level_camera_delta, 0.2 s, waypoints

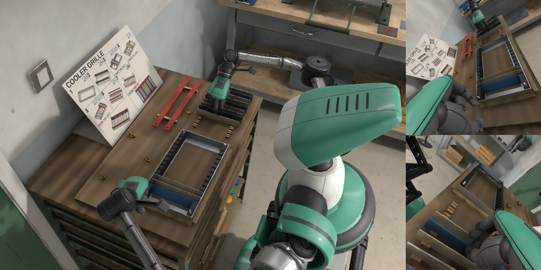R 81 1024 1027, -4 100 -9, -40 -10 -91, 0, tips 15 41 123, 23 53 125, 6 53 125, -10 41 62, -21 39 56. L -156 880 512, 2 100 5, -8 6 -100, 12, tips 15 -28 124, 15 -66 126, 7 -44 74, -10 -40 66, -21 -39 60. Base. Camera 1080, 1 75 66, 100 -1 0

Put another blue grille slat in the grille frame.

R499482498500500500501t502515494i499494498m500492496r500500497l500501498 L501500501500500500501t500500500i500500500m500500500r500500500l501500499 B500500500
